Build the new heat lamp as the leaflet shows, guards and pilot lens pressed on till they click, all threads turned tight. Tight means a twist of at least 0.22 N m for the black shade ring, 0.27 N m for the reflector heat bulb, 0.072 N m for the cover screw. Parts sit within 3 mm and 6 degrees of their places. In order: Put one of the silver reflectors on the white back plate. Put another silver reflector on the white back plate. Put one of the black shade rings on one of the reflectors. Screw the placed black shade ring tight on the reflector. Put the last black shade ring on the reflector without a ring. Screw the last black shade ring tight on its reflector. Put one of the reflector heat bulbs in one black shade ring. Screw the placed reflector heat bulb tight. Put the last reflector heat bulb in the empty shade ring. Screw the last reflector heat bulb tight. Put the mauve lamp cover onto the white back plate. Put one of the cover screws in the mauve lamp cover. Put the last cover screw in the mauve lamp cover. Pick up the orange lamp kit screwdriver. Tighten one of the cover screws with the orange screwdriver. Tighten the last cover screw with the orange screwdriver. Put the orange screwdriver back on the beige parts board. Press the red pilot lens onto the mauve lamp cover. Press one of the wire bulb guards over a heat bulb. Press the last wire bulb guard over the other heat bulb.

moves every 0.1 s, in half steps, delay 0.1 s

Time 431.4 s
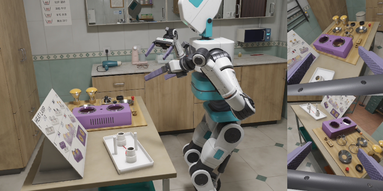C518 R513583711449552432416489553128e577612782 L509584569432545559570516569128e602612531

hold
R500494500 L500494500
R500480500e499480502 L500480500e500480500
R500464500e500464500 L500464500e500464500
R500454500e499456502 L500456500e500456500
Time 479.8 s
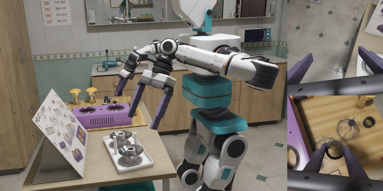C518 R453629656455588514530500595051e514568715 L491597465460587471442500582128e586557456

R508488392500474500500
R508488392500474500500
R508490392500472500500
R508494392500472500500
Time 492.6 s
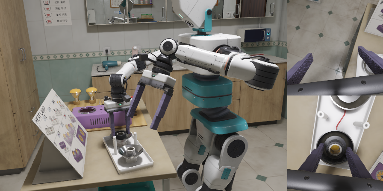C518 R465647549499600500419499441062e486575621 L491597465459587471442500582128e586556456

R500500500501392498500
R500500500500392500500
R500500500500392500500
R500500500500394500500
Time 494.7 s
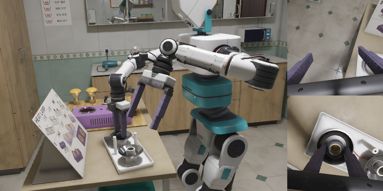C518 R465648549500600500553500415051e486572621 L491597465459587471442500582128e586556456

R500500500500608500500
R500500500500608500500
R501500498500608500500
R501500498500608500500
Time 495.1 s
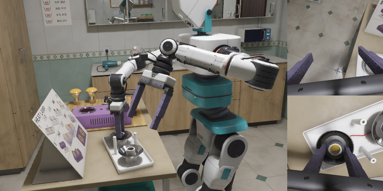C518 R465648549500600500463500407051e486574621 L491597465459587471442500582128e586556456

R501500498500608500500
R501500498500608500500
R501500498500608500500
R501500498500608500500e504512499
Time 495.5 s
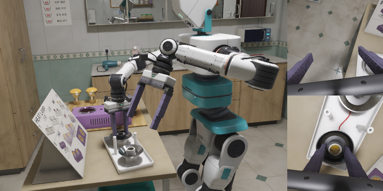C518 R465648549500600500407500464051e486575621 L491597465459587471442500582128e586556456

R501500498498608499500
R501500498498608499500
R501500498500608500500
R501500498498608499500
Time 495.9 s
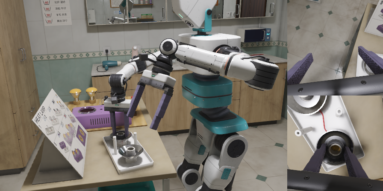C518 R465648549500600500411499545051e487578620 L491597465459587471442500582128e586556456

R501500498498608499500
R501500498500608500500
R501500498498608499500
R499500498498608499500
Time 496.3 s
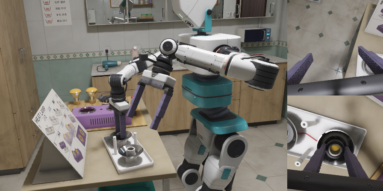C518 R465648549500600500463500593051e487579620 L491597465459587471442500582128e586556456

R498500499500608500500e506516500
R498500499499608502500
R500500500499608502500
R500500500498608499500
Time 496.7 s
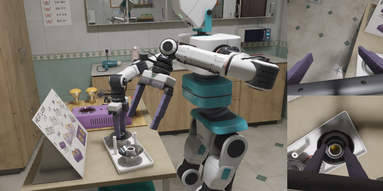C518 R465648549500600500544500590051e488582620 L491597465460587471442500582128e586556456

R500500500498608499500
R500500500499608502500
R500500500499604502500
R500500500499578502500
